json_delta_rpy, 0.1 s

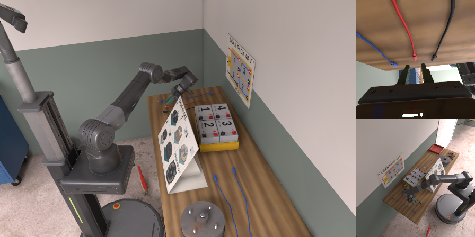R 299 608 45, -70 -9 -71, 13 -99 0, 30. Base. Camera 525 -834 1013, -9 79 -61, 100 7 -6

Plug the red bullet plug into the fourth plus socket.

{"arm": {"position": {"x": 0.0, "y": 0.2, "z": -2.4}}}
